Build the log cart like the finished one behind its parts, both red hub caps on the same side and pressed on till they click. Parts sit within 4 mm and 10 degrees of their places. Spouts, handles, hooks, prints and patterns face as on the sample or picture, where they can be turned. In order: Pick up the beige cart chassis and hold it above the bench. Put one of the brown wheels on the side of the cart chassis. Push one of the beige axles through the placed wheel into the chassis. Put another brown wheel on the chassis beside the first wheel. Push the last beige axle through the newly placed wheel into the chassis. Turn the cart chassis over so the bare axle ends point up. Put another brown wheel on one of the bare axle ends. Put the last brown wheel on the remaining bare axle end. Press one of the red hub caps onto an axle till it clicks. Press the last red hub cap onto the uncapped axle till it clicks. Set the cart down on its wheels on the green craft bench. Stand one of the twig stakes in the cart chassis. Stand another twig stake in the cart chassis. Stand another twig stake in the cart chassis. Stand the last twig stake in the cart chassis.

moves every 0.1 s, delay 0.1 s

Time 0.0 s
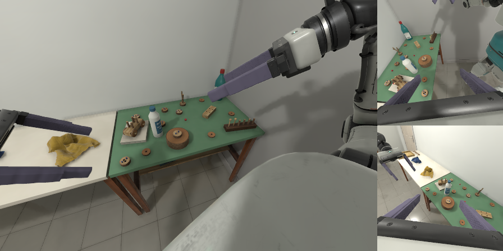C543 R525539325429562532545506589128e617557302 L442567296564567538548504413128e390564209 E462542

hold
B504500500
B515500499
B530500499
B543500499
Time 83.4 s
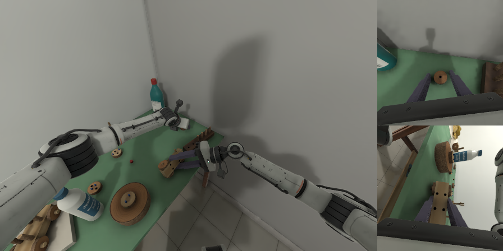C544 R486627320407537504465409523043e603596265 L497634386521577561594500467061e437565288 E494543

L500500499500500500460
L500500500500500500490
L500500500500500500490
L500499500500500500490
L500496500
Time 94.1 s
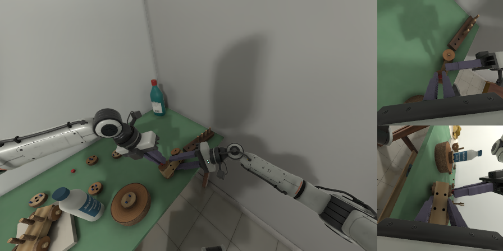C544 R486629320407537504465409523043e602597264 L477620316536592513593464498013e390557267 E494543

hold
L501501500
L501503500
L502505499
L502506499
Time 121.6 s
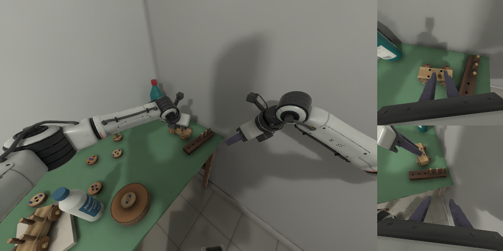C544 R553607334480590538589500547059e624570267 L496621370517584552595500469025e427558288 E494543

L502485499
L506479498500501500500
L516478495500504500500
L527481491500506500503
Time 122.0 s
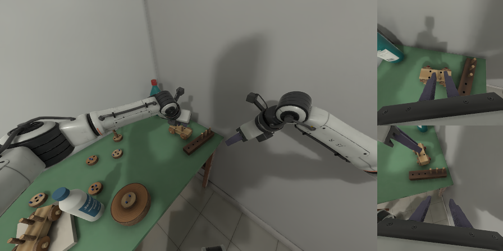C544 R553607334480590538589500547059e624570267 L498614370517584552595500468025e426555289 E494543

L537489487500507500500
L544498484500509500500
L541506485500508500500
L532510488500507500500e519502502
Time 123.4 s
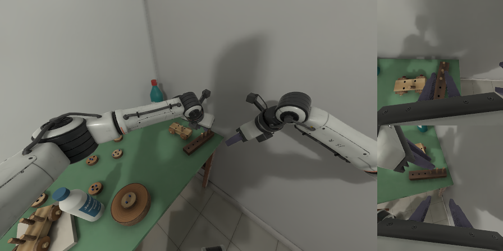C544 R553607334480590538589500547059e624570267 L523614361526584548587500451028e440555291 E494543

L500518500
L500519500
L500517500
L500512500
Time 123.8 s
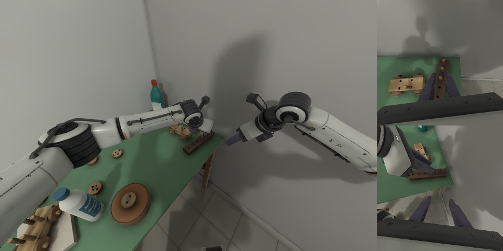C544 R553607334480590538589500546059e624570267 L523621361526584548587500451028e441558290 E494543

L500506500
L500502500
hold
hold
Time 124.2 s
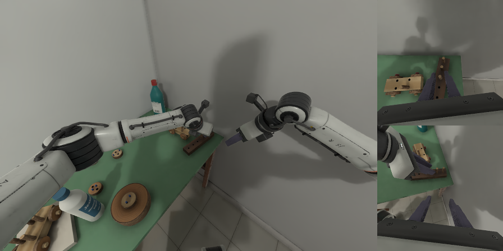C544 R553607334480590538589500547059e624570267 L523625361526584548587500451028e441560290 E494543

L500500500500500499472
hold
hold
hold
hold
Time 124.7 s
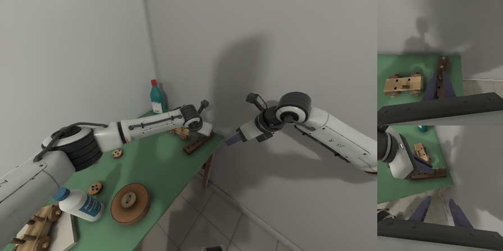C544 R553607334480590538589500547059e624570267 L523625361527584548587500451009e441560290 E494543

hold
hold
L500497500
L500493500
L498486501
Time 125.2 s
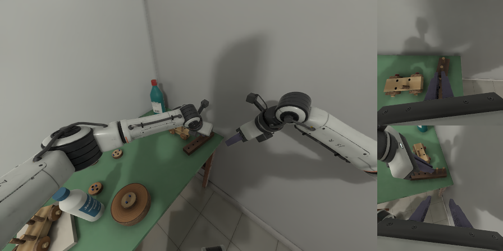C544 R553607334480590538589500547059e624570267 L523624361527584548587500451009e441560290 E494543

L496480502500499501500
L489476505500497500500
L480475508500495500500
L469477513500492500500
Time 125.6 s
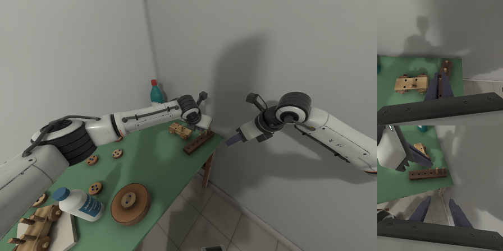C544 R553607334480590538589500547059e624570267 L519614362525584549589500454009e439556291 E494543

L463481516499490500500
L462485517499490500500
L465489516500491500500
L469493514501492500500
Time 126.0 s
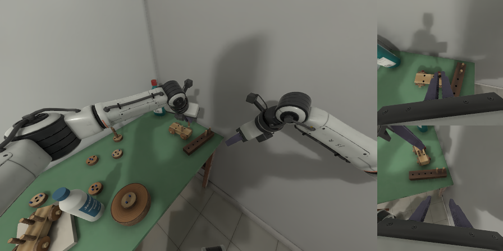C544 R553607334480590538589500547059e624570267 L504607369518584551594499467009e431552290 E494543

L472496512500493501500
L474500511500493501500
L477504510500494500500
L481511508500495500500
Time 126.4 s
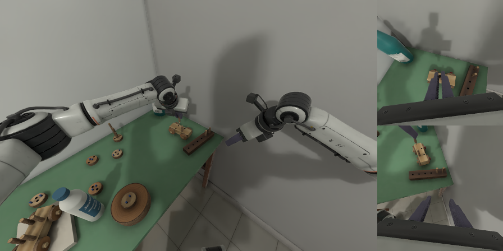C544 R553607334480590538589500547059e624570267 L492605374512584553597500478009e427551290 E494543

L487516505500497500500
L494519502
L498518501501499500500
L500514501e501503500
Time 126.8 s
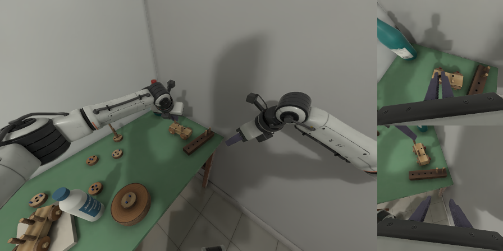C544 R553607334480590538589500546059e624570267 L487612376510584553598500482009e425554289 E494543

L501508500500500500500
L500503500
hold
hold
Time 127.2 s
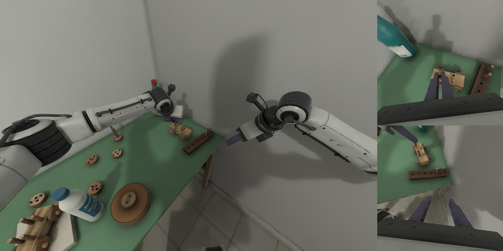C544 R553607334480590538589500547059e624570267 L487615376510584554598500482009e425554289 E494543

hold
L500501500
L501503500
L501505500
L500506500
L500506500
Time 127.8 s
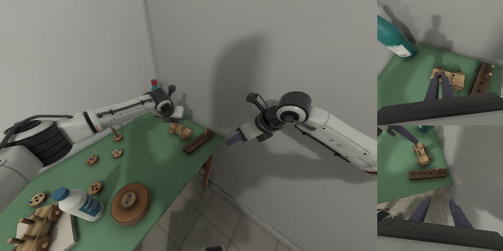C544 R553607334480590538589500547059e624570267 L487617376510584554598500482009e426555289 E494543

L500505500
L500505500
L500507500
L500509500
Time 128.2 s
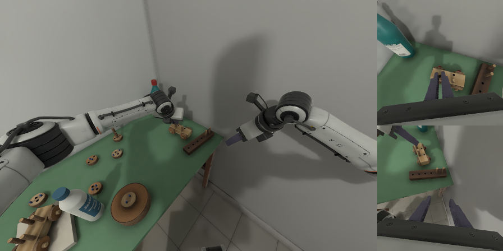C544 R553607334480590538589500547059e624570267 L487618377510584554598500482009e426556289 E494543

L500510500
L499512500
L499514500
L499515500
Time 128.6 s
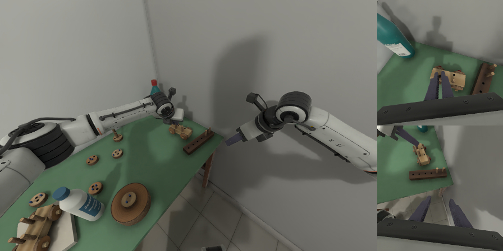C544 R553607335480590539589500547059e624570267 L487619377510583555598500482009e426557289 E494543

L500516500
L500518500
L500519500
L499519500
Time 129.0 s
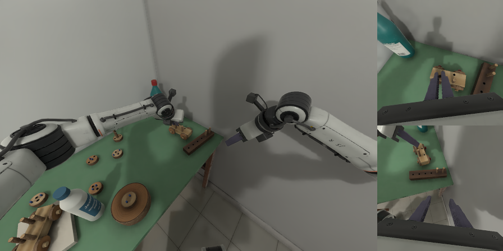C544 R553607335480590539589500547059e624570267 L487620377510583555598500482009e426557289 E494543

L499521500
L499522500
hold
hold
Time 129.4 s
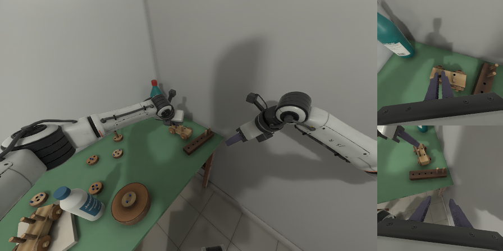C544 R553607335480590539589500547059e624570268 L487621378510582556598500482009e426558289 E494543

L500512499
L500503499497500500516
L500501499
hold
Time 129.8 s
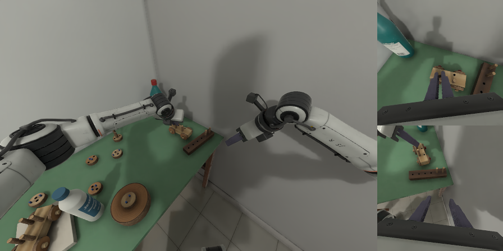C544 R553607334480590538589500546059e624570267 L487620377510583554598500482011e426557288 E494543

hold
L500499501
L500495501
L500490500
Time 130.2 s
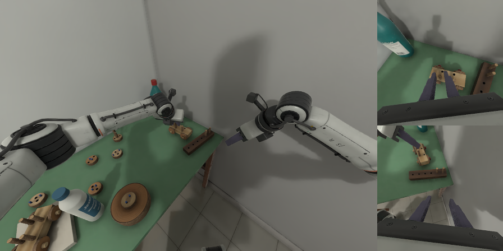C544 R553607334480590538589500547059e624570267 L487620377510584553598500482025e426557288 E494543

L502484499500501500500
L507479498501502500500
L518478495502504500500
L530481493502507499500
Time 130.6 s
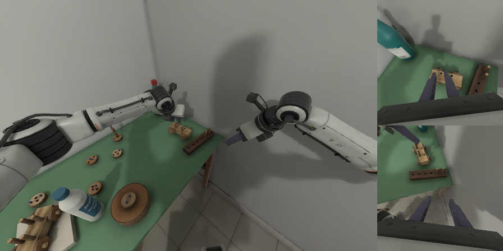C544 R553607334480590538589500547059e624570267 L489613376511583554598500480025e426554289 E494543

L542489490503509499500
L550495487504511499503
L554500486504512498500
L553504487504512498500
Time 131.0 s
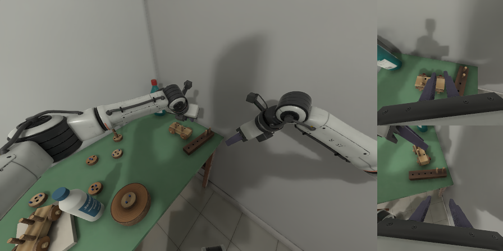C544 R553607334480590538589500546059e624570267 L509608371521580556594500465025e432553290 E494543

L545508488504510499500
L535509491503508499500
L522508494502505499500
L511507497501503499500
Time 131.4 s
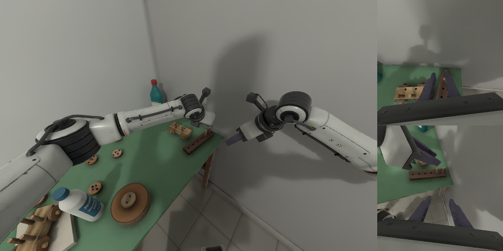C544 R553607334480590538589500546059e624570267 L527611366530577556588500453028e441556291 E494543

L504504499
hold
hold
L500503500
L500508500
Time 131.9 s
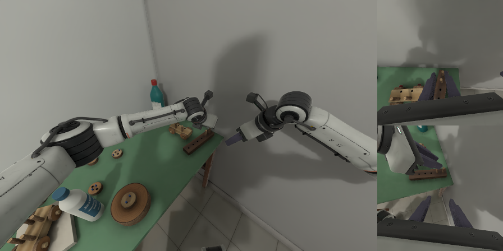C544 R553607334480590538589500547059e624570267 L529613366532577556587500451028e442557291 E494543

L500514500
L500518500
L500519500
L500517500
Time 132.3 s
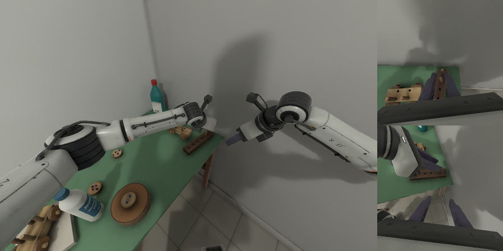C544 R553607334480590538589500547059e624570267 L529618366532577556587500451028e443560290 E494543

L500512500
L500507500
hold
hold
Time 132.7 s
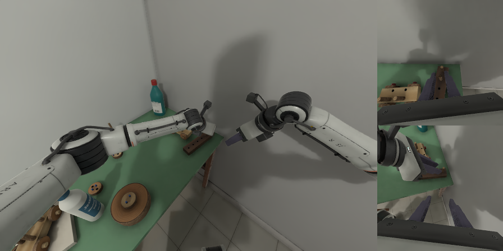C544 R553607334480590538589500546059e624570267 L529624366532577556587500451028e444563289 E494543

hold
L499500501500500500472
hold
L500500500
hold
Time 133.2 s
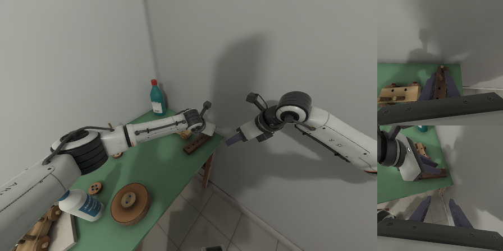C544 R553607334480590538589500547059e624570267 L529624366532577556587500451028e444563289 E494543

hold
hold
L500498500
L500495500
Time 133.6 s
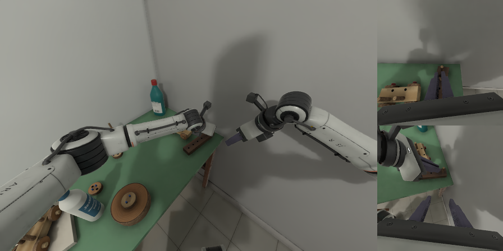C544 R553607334480590538589500547059e624570267 L529624366532577556587500451009e444563289 E494543

L499489500
L498483501
L493478503500499500500e493485504
L485475505
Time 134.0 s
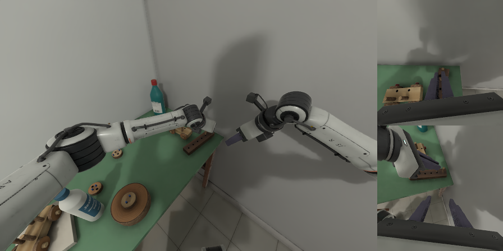C544 R553607334480590538589500547059e624570267 L528618366532576556587500451009e443561290 E494543

L475474508500498500500
L464476512500497500500
L459482514500497500500
L458490515500497500500
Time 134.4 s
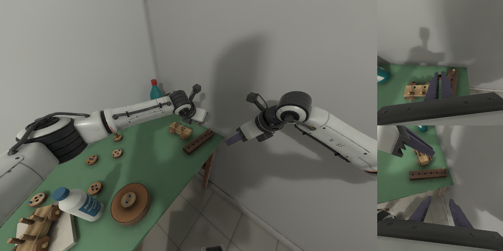C544 R553607334480590538589500547059e624570267 L515607371530576558589500455009e434554290 E494543

L463500513499497500500
L472509509
L483516505500499501500
L493520502
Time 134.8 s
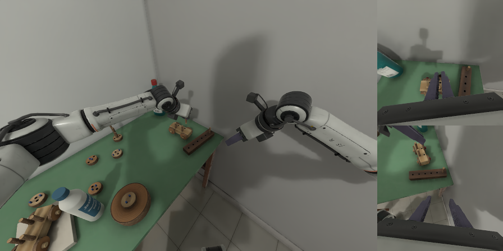C544 R553607334480590538589500547059e624570267 L501608375528577558590499457009e425554289 E494543

L498517501501499500500
L500512500
L500507500
hold
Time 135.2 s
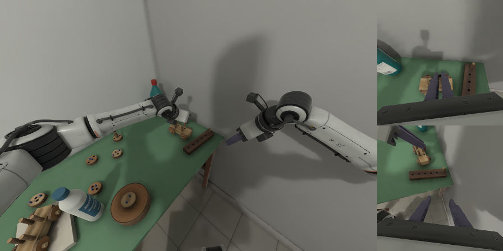C544 R553607334480590538589500546059e624570267 L500615376527576559591500458009e424557288 E494543

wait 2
L500501500
L501503500
L501505500
L500505500
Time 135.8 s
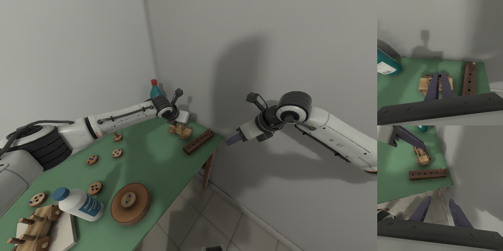C544 R553607334480590538589500547059e624570267 L500616376527576559591500458009e425558288 E494543

L500505500
L500505500
L500505500
L500507500
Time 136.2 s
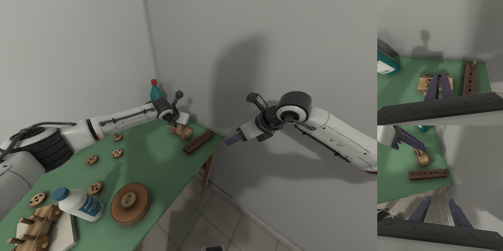C544 R553607334480590538589500547059e624570267 L500618376527576559591500458009e425559288 E494543

L500509500
L499511500
L499513500
L499516500
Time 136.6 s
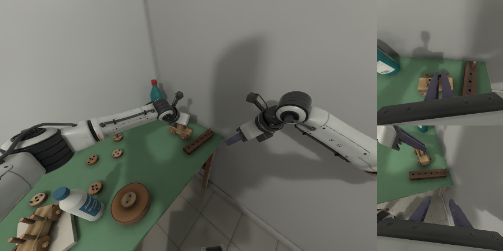C544 R553607335480590539589500547059e624570267 L500618376527576560591500458009e425559288 E494543

L499518500498500501500
L499520500
L499522499
L499525499
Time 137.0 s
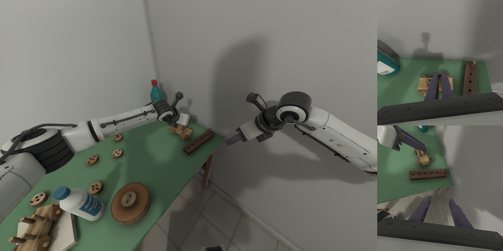C544 R553607335480590539589500547059e624570268 L500618377528575560591500458009e425560288 E494543

L498527499
L498520500
L498521499
hold
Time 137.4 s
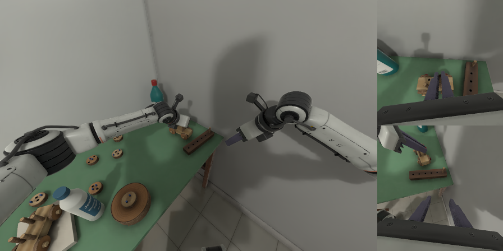C544 R553607335480590539589500547059e624570268 L500620377528575560591500458009e425561288 E494543

hold
L499511499
L500503499497500501516
L500501499
hold
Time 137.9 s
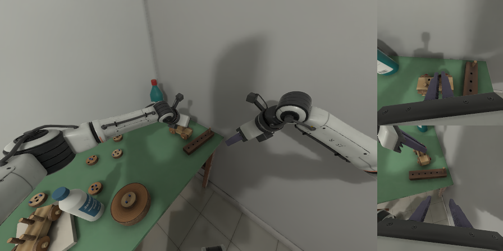C544 R553607334480590538589500547059e624570267 L500620376528576560591500458009e425560287 E494543

L500501499
hold
hold
L500498500
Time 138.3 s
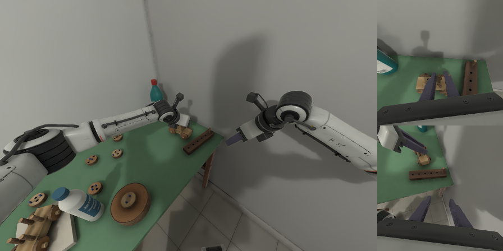C544 R553607334480590538589500547059e624570267 L500620376527576558591500458025e426560287 E494543

L500496500
L500492500
L501486500
L504481500
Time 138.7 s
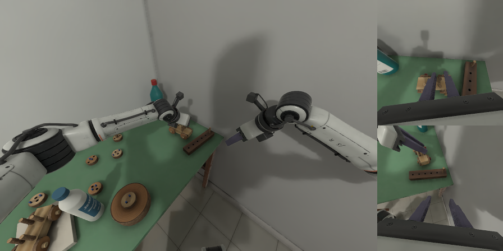C544 R553607334480590538589500547059e624570267 L501618376527576558591500458025e425559287 E494543

L513480499500501500500
L523481497
L533486496500502500500
L542493494500503500503
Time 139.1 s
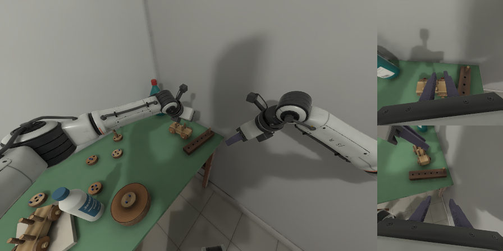C544 R553607334480590538589500546059e624570267 L506610375528576558590500457025e428555289 E494543

L546499494500503500500
L545504494500503500500
L538508495
L529509496500502500500
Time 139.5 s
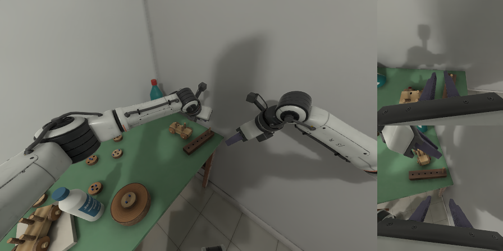C544 R553607334480590538589500546059e624570267 L525609372530577556588500453028e443555291 E494543

L518508498
L508507499
L503504499
hold
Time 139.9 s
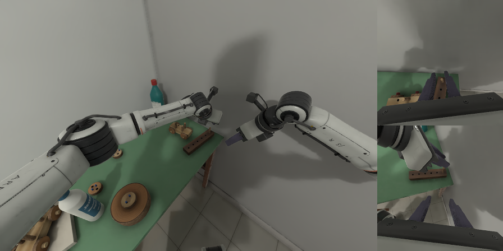C544 R553607334480590538589500547059e624570267 L534612371531577556587500451028e452556291 E494543

L500500500
hold
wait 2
L500503500
L500508500
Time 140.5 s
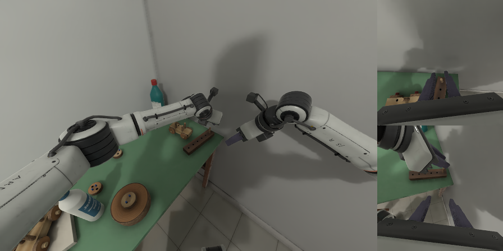C544 R553607334480590538589500547059e624570267 L534613371531577556587500451028e452556290 E494543

L501514500
L501518500
L500519500
L500517500
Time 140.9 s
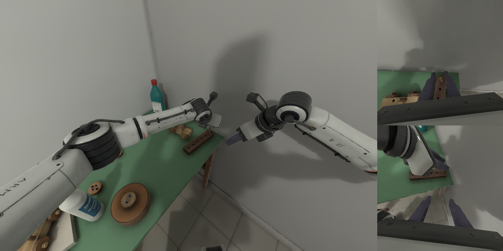C544 R553607334480590538589500546059e624570267 L535618371531577556587500451028e453559290 E494543

L500512500
L500507500
hold
hold
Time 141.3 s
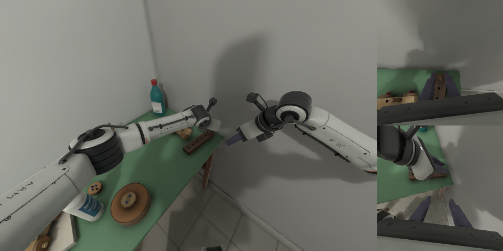C544 R553607334480590538589500546059e624570267 L535624371532577556587500451028e454562289 E494543

L500500500
hold
L500500500500500500472
hold
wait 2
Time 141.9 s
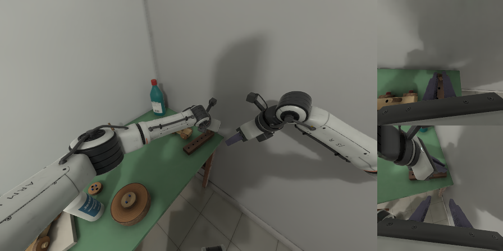C544 R553607334480590538589500547059e624570267 L535624371531577556587500451010e454562289 E494543

hold
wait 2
L500497500
L500492500
L498485501e496489503
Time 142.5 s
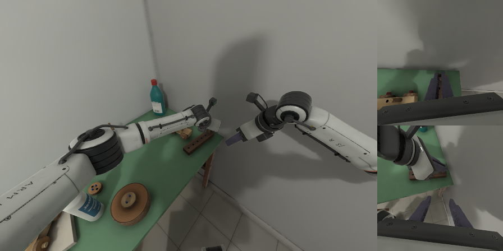C544 R553607334480590538589500547059e624570267 L535623371532577556587500451009e454562289 E494543

L495480501
L487477503
L477476505500499500500
L465478509500498500500
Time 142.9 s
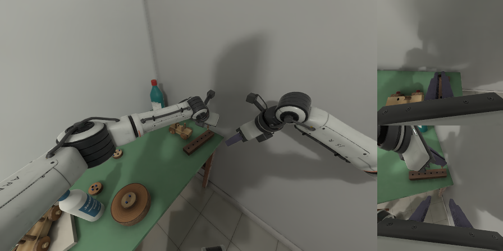C544 R553607334480590538589500547059e624570267 L530614372531577556588500452009e450557290 E494543

L456481511500498500500
L451485512500498500500
L450488512500498500500
L451494512500498500500
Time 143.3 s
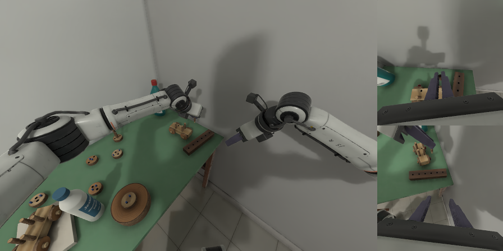C544 R553607334480590538589500547059e624570267 L511606377529576558589500455009e435554291 E494543

L454500511500498500500
L464508508
L476515506500499501500
L487519503
